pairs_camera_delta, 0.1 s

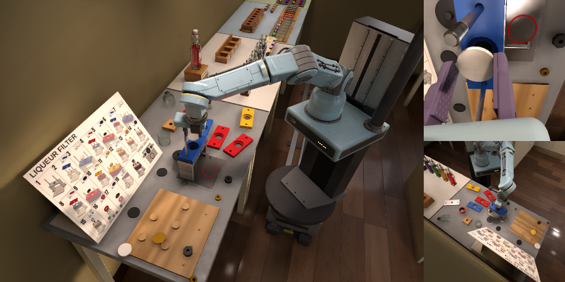R -46 -25 994, 2 56 83, 99 11 -10, 40. Base. Camera 1689, 1 -72 -69

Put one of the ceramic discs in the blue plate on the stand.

position x=+0 y=+1 z=+2 rotation rx=+0.0 ry=-0.1 rz=+0.1 grip=-3 | base forward=+0 left=+0 turn_left=+0.0
